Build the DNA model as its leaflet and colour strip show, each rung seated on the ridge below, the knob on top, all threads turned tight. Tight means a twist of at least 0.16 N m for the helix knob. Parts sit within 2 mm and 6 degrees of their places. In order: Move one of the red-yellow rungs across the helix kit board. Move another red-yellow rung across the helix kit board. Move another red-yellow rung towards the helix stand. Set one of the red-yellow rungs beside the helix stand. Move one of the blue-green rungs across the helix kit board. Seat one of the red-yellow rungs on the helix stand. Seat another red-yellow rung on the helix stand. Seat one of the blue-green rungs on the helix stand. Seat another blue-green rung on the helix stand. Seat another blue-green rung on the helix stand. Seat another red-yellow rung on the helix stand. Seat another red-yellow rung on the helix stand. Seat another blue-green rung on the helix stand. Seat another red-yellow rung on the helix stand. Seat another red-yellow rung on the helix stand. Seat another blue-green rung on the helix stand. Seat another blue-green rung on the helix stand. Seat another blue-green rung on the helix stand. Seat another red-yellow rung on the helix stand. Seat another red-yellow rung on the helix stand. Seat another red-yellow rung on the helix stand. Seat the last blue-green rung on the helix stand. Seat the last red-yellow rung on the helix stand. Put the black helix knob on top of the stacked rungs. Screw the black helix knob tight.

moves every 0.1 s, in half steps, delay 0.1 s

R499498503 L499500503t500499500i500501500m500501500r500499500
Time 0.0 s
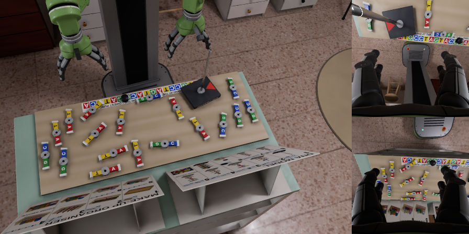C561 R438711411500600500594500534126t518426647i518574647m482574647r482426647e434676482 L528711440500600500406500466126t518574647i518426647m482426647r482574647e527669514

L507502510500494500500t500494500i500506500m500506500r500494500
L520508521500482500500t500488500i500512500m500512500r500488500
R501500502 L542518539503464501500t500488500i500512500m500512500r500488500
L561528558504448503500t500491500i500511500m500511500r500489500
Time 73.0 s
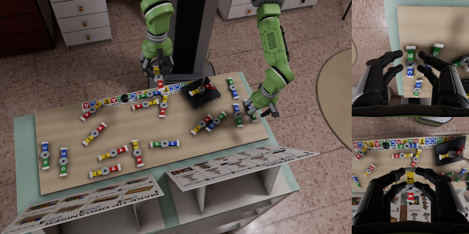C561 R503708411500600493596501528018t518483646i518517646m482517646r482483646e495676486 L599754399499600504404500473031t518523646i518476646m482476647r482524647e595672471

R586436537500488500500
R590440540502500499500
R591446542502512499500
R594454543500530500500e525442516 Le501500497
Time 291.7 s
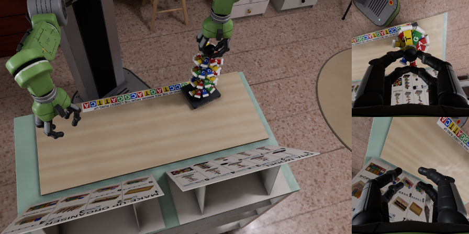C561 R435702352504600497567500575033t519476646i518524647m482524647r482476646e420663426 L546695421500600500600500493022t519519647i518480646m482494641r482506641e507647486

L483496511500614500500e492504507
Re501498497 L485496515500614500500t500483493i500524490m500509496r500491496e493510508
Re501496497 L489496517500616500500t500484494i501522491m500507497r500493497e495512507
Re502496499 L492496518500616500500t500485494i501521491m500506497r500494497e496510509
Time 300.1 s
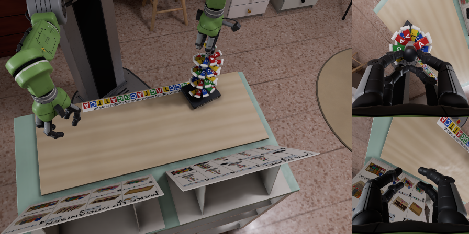C561 R435702352504600497567500575033t519476646i518524647m482524647r482476646e420662427 L542695427500600501457500410023t520518646i518480646m482493646r482503646e503648492

L501496506500520500500
L501496506500514500500
L501496506500512500500
L500496504499512498500
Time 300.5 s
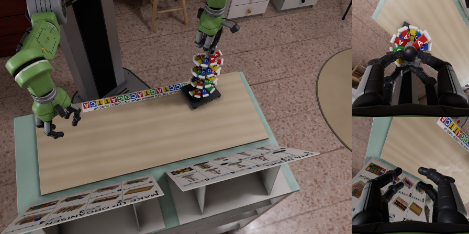C561 R435702352504600497567500575033t519476646i518524647m482524647r482476646e420661427 L543695427500600500445500416022t520519646i518480646m482493646r482503646e503648492

L501496506499514498500
L500494509500524500500i501524490
L502496508500532500500t498483492i502524490
L502496508500536500500i502524490
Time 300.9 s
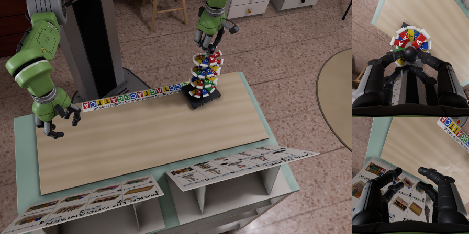C561 R435702352504600497567500575033t519476646i518524647m482524647r482476646e420661427 L543695428500600500435500424022t520518646i518480646m482493646r482503646e503649493

L502496508499536498500i502523490
L502496508499528498500i502523490
L497498504500490500500t498483493i502524490
Li502523490
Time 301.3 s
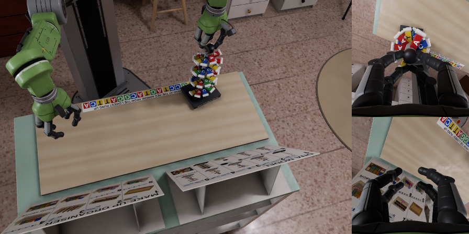C561 R435702352504600497567500575033t519476646i518524647m482524647r482476646e420661427 L544695428500600500421500438021t519517646i518481645m482493646r482503646e503649493

Li502523490
Li502523490
Li502523490
L497498506i502523490
Li502523490
Lt500490496i501514495m500515493r500485492
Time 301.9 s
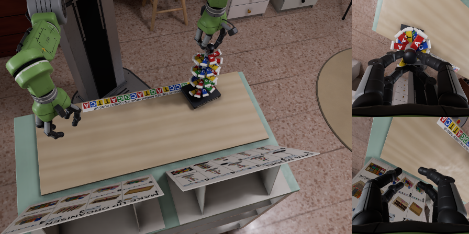C561 R435702352504600497567500575033t519476646i518524647m482524647r482476646e420661427 L544695428500600500427500432021t518517646i518481645m482493646r482503646e504649492

Lt500498499i500503499m500503499r500497499
Lt500501500i500499500m500499500r500501500
Lt500501500i500499500m500499500r500501500
Lt500502500i500498500m500498500r500502500
Li500498500m500498500
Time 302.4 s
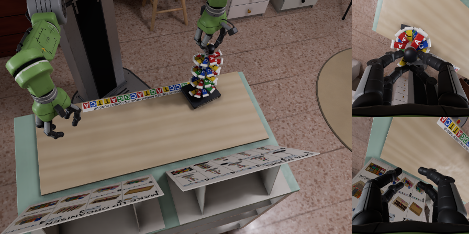C561 R435702352504600497567500575033t519476646i518524647m482524647r482476646e420662427 L544695428500600500427500432027t518521646i518478646m482491646r482505647e504649493

Lt500507500i500493500m500490500r500510500
Lt500513500i500488500m500481500r500520500
Li500490500r500521500
Lt500505500i500495500r500516500
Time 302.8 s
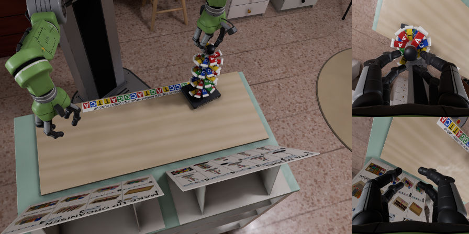C561 R434702352504600497567500575033t519476646i518524647m482524647r482476646e420662427 L543695429500600500427500432044t518530646i518470646m482479646r482517647e504649493

Lt500498500i500501500
Lt500496500i500503500
Li500504500
Lt500498500
